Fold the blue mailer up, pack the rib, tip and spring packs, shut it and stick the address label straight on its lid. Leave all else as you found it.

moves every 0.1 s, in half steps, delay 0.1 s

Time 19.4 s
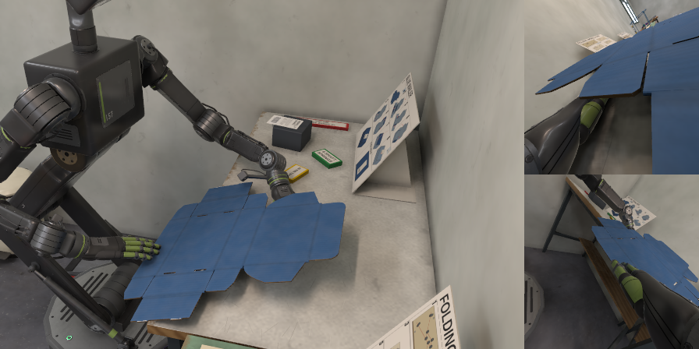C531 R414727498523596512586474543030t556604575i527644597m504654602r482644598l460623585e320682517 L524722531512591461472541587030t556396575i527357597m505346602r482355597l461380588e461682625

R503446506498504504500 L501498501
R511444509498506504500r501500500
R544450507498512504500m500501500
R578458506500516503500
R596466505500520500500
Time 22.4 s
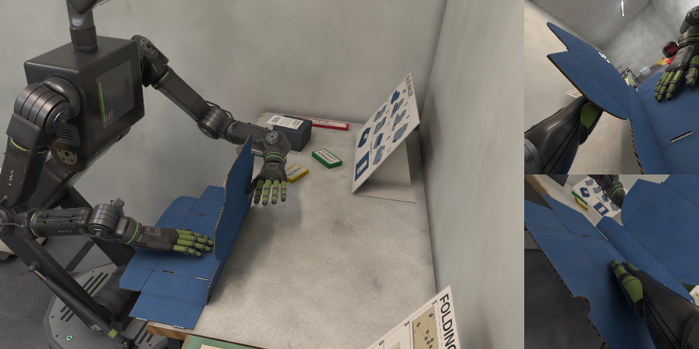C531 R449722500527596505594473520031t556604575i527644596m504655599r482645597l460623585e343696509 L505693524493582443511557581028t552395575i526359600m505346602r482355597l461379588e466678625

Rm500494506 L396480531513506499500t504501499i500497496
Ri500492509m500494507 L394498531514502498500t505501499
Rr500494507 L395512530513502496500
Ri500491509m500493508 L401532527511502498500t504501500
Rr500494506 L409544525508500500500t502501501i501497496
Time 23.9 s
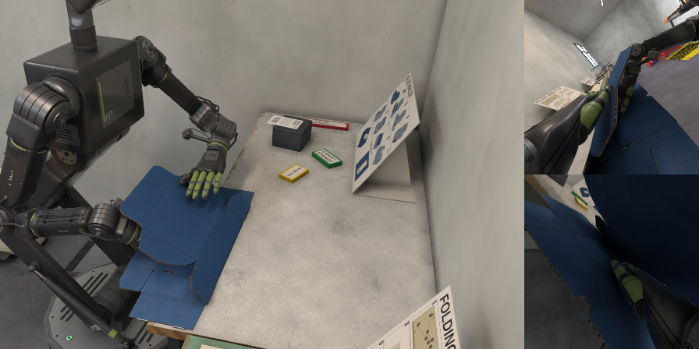C531 R449722500527596505594473520031t556604575i527644596m504655600r482645597l460623585e344696509 L465696536492591458517542589029t556396574i526359601m505346602r483355597l461379588e456683646

Ri500490510m501490510
Rm500490510 Li500501500
Rm500490511 Lt500501501i500497496
Rr500493507
hold
Rm501490510 Lt503502501
Ri500491510m501490511 Li500501500
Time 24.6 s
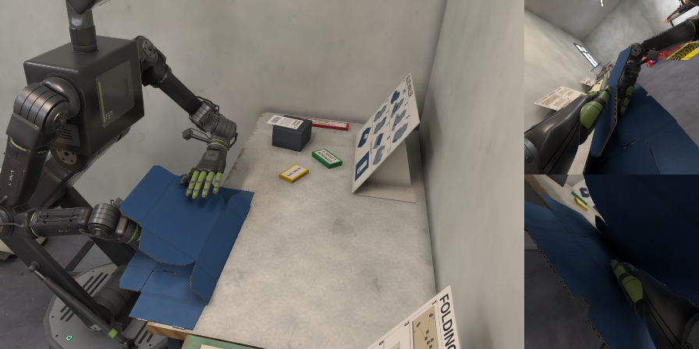C531 R449721500527596505594473519030t556604575i527643597m504654601r482644598l460623585e344696509 L465696536492591458517543589029t555397574i526359600m505346602r483355597l461379588e456683646

Rr501494507 Li501497497
Rm501490510 Lt504502501
Ri500490510m501488512r501494506
Ri500489511m501488512r500495506 Li500500499
Rm500489510 Lt502501500i500500499
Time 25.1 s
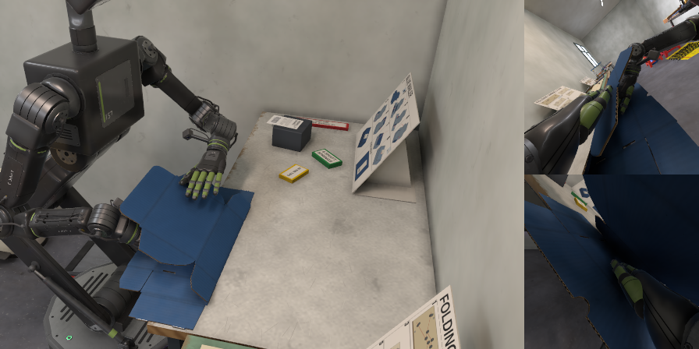C531 R449721500527596505594472519030t556604575i527643598m505654602r483644599l460623585e343696509 L465696536492591458517542589030t557397575i527357598m505346602r483355597l461379588e456683646

Ri500489510r500495505 Lt500501500i500500499
Rm500490509r501491509 Lt499500500i500497496
Ri500490509r500496504
Ri500492507m500490510r500497502 Lt495498501
Ri500493506m500491509r500497501 Lt495498501
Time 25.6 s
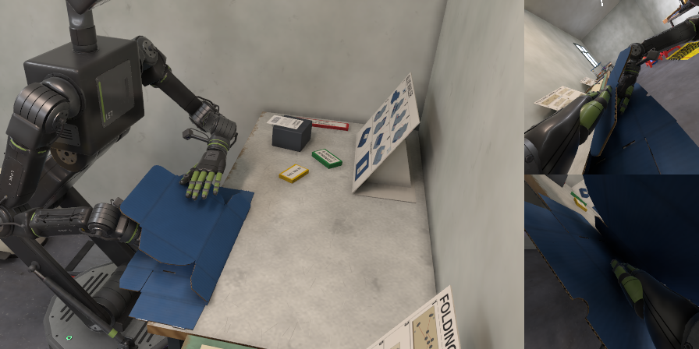C531 R450721500528596505594472519028t556604575i527642599m504652603r483642601l460623585e344696509 L465696536492591458517542589029t555397574i526360601m505346602r483355597l461379588e456683646

Ri500494506r500497501 Lt499500501
Lt498500500
L507498496500500500500
Rm501489511r500498502 L542482487496500501500
L579466474491500502500t501500501
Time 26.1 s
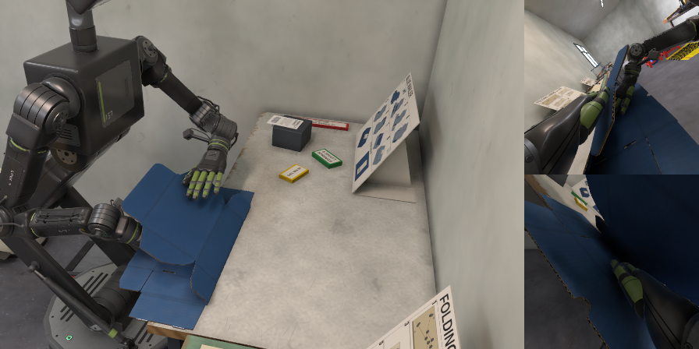C531 R449721500527596505594473519030t556604575i527644597m504654601r482644597l460623585e344696509 L466695536492590458517543589027t550395574i526360601m505346602r483355597l461379587e456683646

Rr500499502 L599464467489500502500
Rm501488512 L604474466489500502500
Rr500498503 L607490466489500502500l500500499
Rm501488513r500496504 L607508466486498502500t499500500
Rr500495505 L595526468487492501500t501500500
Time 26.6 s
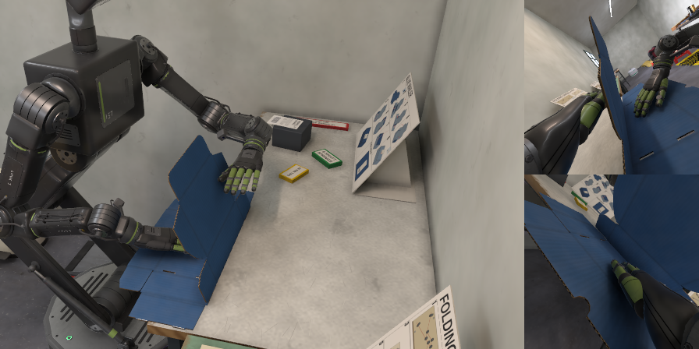C531 R449722500527596505594473519031t556604575i527644596m504654600r482645597l460623585e343696509 L492689527489585448516553583027t551395575i526360601m505346602r483355597l461379588e465678634

Rm501487513 L582538472490486501500t503500500l500500499
Rm500488513r500496504 L566544478492482500500l499497496
L553546490494480500500
Ri499492508r500497504 L545538526501484499500t501500500
Rm500485514 L543524566507488499500
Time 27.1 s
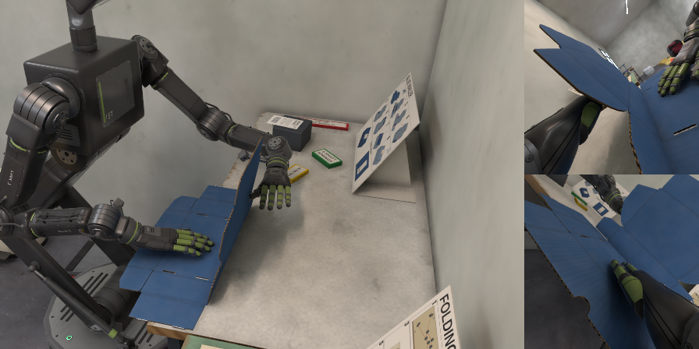C531 R449722500527596505594472519031t556604575i527644597m504655601r482644597l460623585e343696509 L511699522496580441505559580028t555396574i526360601m505346602r483355597l461380589e465679622

Rm500484515r500496505 L540512593511494498500
L536506602514498498500t499500500
Rm501487512 L530506605517498501500t501500500
L519510602520498501500e505480571
Rr500497503 L492524590527498500500t501500500
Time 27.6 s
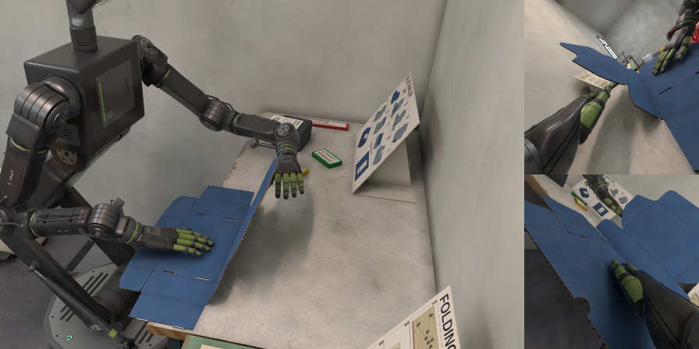C531 R449721500527596505594472519030t556604575i527643597m504654601r482644598l460623585e343696509 L520702549499587451502549587028t555396574i526360601m505346602r483355597l461380589e466677636

L468538575534496499500
Rm501487512 L449546545535494500500
Rr501498503 L442542520531494502500t501501500
Rm501487513 L436528504520502501500
Rm501486513 L434510498510510499500t499500500
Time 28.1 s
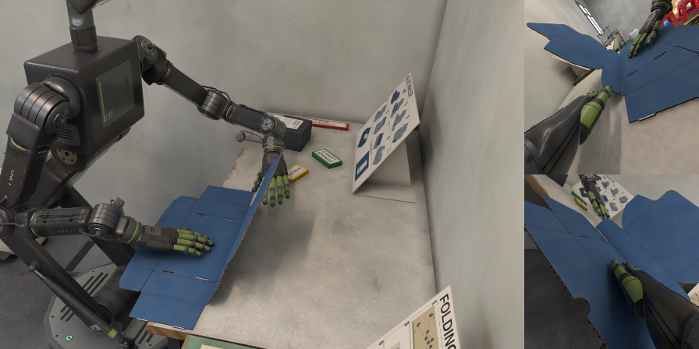C531 R449721500527596505594472519030t556604575i527643597m504654601r482645598l460623585e343696509 L509712564500597477498523597028t556396574i526359601m505346602r483355597l461380588e462675652

Ri500493508r500498502 L429498496503512500500t499499500
L425494497501508501500i501497496
L422494494501502501500i501497495
Ri500494507m501485514 L421492487500496500500i503496494
Ri500492508r500497503 L425492479500488500500i503496494
